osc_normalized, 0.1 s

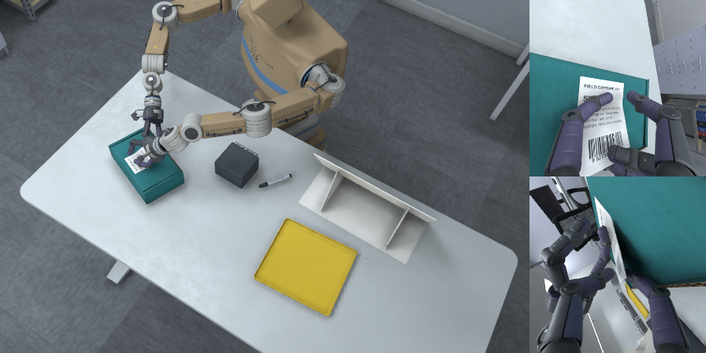R 609 56 102, 46 80 -39, -57 -7 -82, 7, tips 0 -13 145, 0 11 146. L 682 52 97, 49 -51 -71, 12 -76 64, 19, tips 0 21 146, 0 -14 145. Base. Camera 931 1078 1602, -33 -41 -85, -83 56 5

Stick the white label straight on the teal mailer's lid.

[0.003, 0.002, -0.002, 0.000, 0.000, 0.000, 0.70, 0.000, 0.000, 0.000, 0.000, 0.009, -0.001, -0.002, -0.002, 0.001, 0.000, 0.000, 0.000, 0.25, 0.000, 0.000, 0.000, 0.000, -0.008, 0.000, 0.000, 0.000, 0.000]
